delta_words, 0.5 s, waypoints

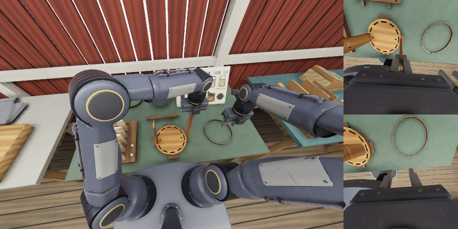R 290 512 294, 0 100 0, 99 0 13, 45. L 100 487 330, 0 100 -1, 99 0 13, 9. Base. Camera 771, 0 82 57, 100 0 0

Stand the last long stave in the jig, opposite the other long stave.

R right 0 tipaway 0 L down 34 tipaway 0 close 9 B500500500
